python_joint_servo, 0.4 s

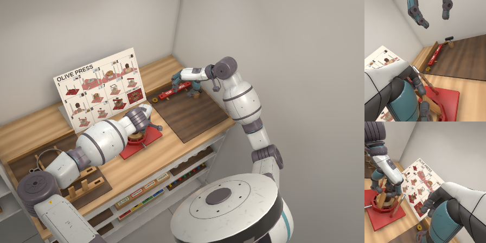R joints 33 48 7 102 72 -84 -23, 655 -454 261, 14 10 -98, 80 57 17, 45, tips 22 25 153, 34 90 155, 9 91 154. L joints 85 14 -90 94 47 -56 48, 656 -248 134, 4 -6 -100, -73 68 -7, 8, tips 24 -37 133, 27 -75 136, 9 -55 79. Torso joints 558. Base. Camera -51 316 1430, 39 -45 -80, -60 -79 15
right.servo_j([0.577, 0.832, 0.114, 1.785, 1.263, -1.467, -0.407])
right.gripper.move(0.045)
right.move_thumb(0.022, 0.025, 0.153)
right.move_index(0.034, 0.090, 0.155)
right.move_middle(0.009, 0.091, 0.154)
left.servo_j([1.482, 0.238, -1.572, 1.643, 0.827, -0.976, 0.830])
left.gripper.move(0.008)
left.move_thumb(0.024, -0.037, 0.133)
left.move_index(0.027, -0.075, 0.136)
left.move_middle(0.009, -0.055, 0.079)
torso.move(0.558)
base.move(0.000, 0.000, 0.000)

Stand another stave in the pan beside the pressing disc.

right.move_thumb(0.021, 0.025, 0.153)
left.servo_j([1.470, 0.237, -1.576, 1.636, 0.815, -0.968, 0.830])
left.gripper.move(0.000)
left.move_thumb(0.025, -0.042, 0.131)
left.move_index(0.028, -0.069, 0.133)
left.move_middle(0.009, -0.056, 0.079)
